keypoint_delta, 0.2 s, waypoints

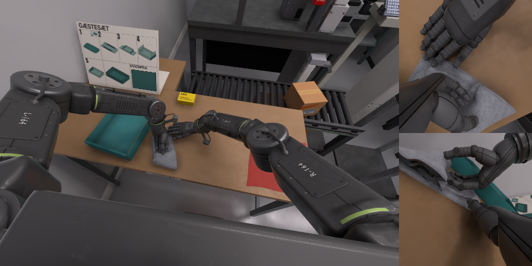R -72 694 387, -18 98 3, -97 -18 16, 25, tips 47 87 63, 22 121 81, 4 129 86, -15 122 81, -34 104 70. L -149 635 292, 3 54 -84, 1 -84 -54, 25, tips 13 -21 105, 18 -59 105, 3 -59 105, -11 -58 102, -23 -59 91. Base. Head 8 59. Camera 1472, 0 86 51, 100 0 0

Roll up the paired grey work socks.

R501501500494499501503500500t501499500i500500500m500498503r500500500l500500499 L498500512500503502500496496i500500500m500500500r500500500l500500500 B500500500
